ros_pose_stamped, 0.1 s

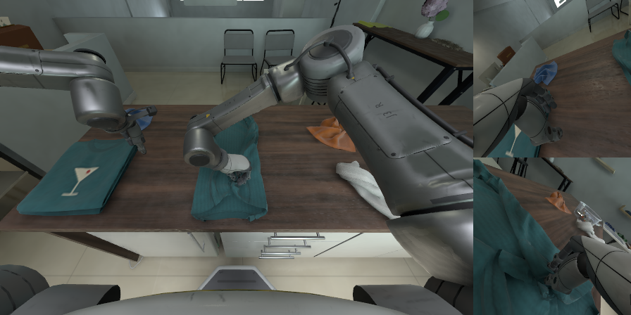R 465 0 882, 0 0 -100, 32 -95 0, 0, tips 17 40 134, 26 54 136, 5 52 135, -11 51 131. L 515 322 1004, 0 0 -100, -82 -57 0, 40, tips 14 -23 134, 25 -79 135, 6 -78 135, -11 -79 131. Base. Head 0 49. Camera 134 2 1377, 66 0 -75, 0 -100 0
right_pose: {position: {x: 0.4653, y: -0.0005, z: 0.8825}, orientation: {x: 0.987, y: 0.161, z: -0.001, w: 0.001}}
right_gripper: {position: 0.0000}
right_thumb: {thumb_x: 0.0168, thumb_y: 0.0400, thumb_z: 0.1340}
right_index: {index_x: 0.0261, index_y: 0.0536, index_z: 0.1356}
right_middle: {middle_x: 0.0052, middle_y: 0.0518, middle_z: 0.1354}
right_ring: {ring_x: -0.0112, ring_y: 0.0510, ring_z: 0.1308}
left_pose: {position: {x: 0.5148, y: 0.3223, z: 1.0037}, orientation: {x: -0.886, y: 0.464, z: 0.000, w: 0.002}}
left_gripper: {position: 0.0395}
left_thumb: {thumb_x: 0.0140, thumb_y: -0.0227, thumb_z: 0.1340}
left_index: {index_x: 0.0248, index_y: -0.0785, index_z: 0.1354}
left_middle: {middle_x: 0.0063, middle_y: -0.0784, middle_z: 0.1352}
left_ring: {ring_x: -0.0112, ring_y: -0.0792, ring_z: 0.1310}
base: {forward: 0.0000, left: 0.0000, turn_left: 0.000}
head: {pan: 0.001, tilt: 0.849}

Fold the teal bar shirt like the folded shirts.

right_pose: {position: {x: 0.4652, y: -0.0003, z: 0.8823}, orientation: {x: 0.987, y: 0.161, z: -0.001, w: 0.000}}
right_thumb: {thumb_x: 0.0183, thumb_y: 0.0555, thumb_z: 0.1265}
right_index: {index_x: 0.0236, index_y: 0.0506, index_z: 0.1321}
right_middle: {middle_x: 0.0062, middle_y: 0.0568, middle_z: 0.1334}
right_ring: {ring_x: -0.0112, ring_y: 0.0607, ring_z: 0.1319}
left_pose: {position: {x: 0.5149, y: 0.3224, z: 1.0035}, orientation: {x: -0.886, y: 0.464, z: 0.000, w: 0.001}}
left_gripper: {position: 0.0397}
left_thumb: {thumb_x: 0.0138, thumb_y: -0.0226, thumb_z: 0.1340}
left_index: {index_x: 0.0248, index_y: -0.0790, index_z: 0.1354}
base: {forward: 0.0000, left: 0.0001, turn_left: 0.000}
head: {pan: 0.002, tilt: 0.849}
